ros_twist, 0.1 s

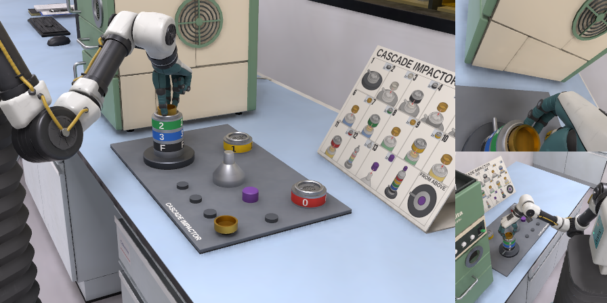R 451 -260 145, 0 -1 -100, 92 38 0, 37, tips 15 21 124, 24 73 125, 6 72 125, -10 43 56, -22 42 51. Base. Camera -551 -1095 581, 77 51 -39, 56 -83 0

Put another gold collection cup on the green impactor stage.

twist: {linear: {x: 0.000, y: 0.000, z: 0.000}, angular: {x: 0.00, y: 0.00, z: 0.00}}
gripper: {position: 0.022}
thumb: {thumb_x: 0.005, thumb_y: -0.069, thumb_z: 0.020}
index: {index_x: -0.001, index_y: 0.033, index_z: 0.008}
middle: {middle_x: 0.001, middle_y: 0.024, middle_z: 0.009}
ring: {ring_x: 0.000, ring_y: 0.000, ring_z: 0.000}
little: {little_x: 0.000, little_y: 0.000, little_z: 0.000}
cmd_vel: {linear: {x: 0.000, y: 0.000}, angular: {z: 0.00}}
